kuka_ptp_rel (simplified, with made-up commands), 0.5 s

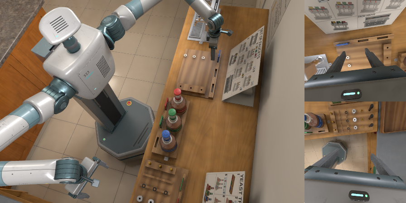R joints -10 122 12 124 118 -73 36, 427 -429 383, 0 0 -100, 0 -100 0, 128. L joints 101 77 -115 99 -92 72 -142, 536 561 168, 8 1 -100, 27 -96 1, 78. Torso joints 743. Base. Camera 819 -334 1345, -34 31 -89, 84 52 -14

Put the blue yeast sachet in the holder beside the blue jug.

R: PTP_REL {A1 0.05, A2 -0.03, A3 -0.03, A4 0.02, A5 -0.01, A6 -0.01, A7 0.00}
L: PTP_REL {A1 -4.93, A2 -0.92, A3 0.03, A4 -9.31, A5 2.31, A6 -5.14, A7 -8.58}
